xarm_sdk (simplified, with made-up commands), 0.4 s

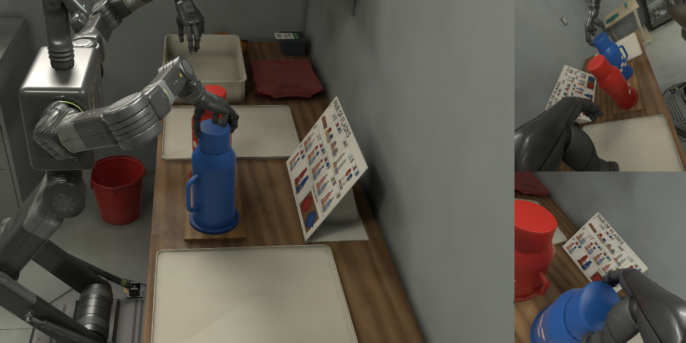R 393 -89 326, 0 1 -100, 94 33 1, 80, tips 14 1 124, 24 96 125, 6 96 125, -10 43 56, -22 42 51. L 323 405 371, 0 0 -100, -43 90 0, 76, tips 15 -1 124, 24 -92 125, 7 -93 125, -10 -40 65, -21 -39 60. Base. Camera 342 -1526 1181, 10 82 -57, 99 -9 4
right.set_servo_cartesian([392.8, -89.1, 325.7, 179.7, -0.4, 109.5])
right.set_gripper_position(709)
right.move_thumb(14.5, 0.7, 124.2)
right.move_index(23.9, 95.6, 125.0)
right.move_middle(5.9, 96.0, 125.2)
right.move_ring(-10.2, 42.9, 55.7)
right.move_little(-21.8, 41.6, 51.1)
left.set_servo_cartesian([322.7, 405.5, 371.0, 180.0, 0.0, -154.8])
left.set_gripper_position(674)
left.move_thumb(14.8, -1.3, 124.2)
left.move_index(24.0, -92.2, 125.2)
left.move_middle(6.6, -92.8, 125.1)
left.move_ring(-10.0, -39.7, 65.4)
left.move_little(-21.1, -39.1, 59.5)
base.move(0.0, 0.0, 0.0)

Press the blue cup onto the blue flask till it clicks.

right.set_servo_cartesian([392.0, -89.8, 309.5, 180.7, -0.3, 109.6])
right.set_gripper_position(576)
right.move_thumb(18.5, 53.6, 113.2)
right.move_index(21.9, 66.6, 124.0)
right.move_middle(5.8, 69.9, 122.3)
right.move_ring(-10.4, 43.2, 55.3)
right.move_little(-21.2, 41.1, 51.5)
left.set_servo_cartesian([323.3, 405.6, 370.8, 179.9, -0.1, -154.8])
left.move_thumb(14.5, -1.2, 124.1)
left.move_index(24.1, -92.1, 125.2)
left.move_middle(6.4, -93.2, 124.9)
left.move_ring(-10.1, -39.8, 65.1)
left.move_little(-21.6, -39.1, 59.8)
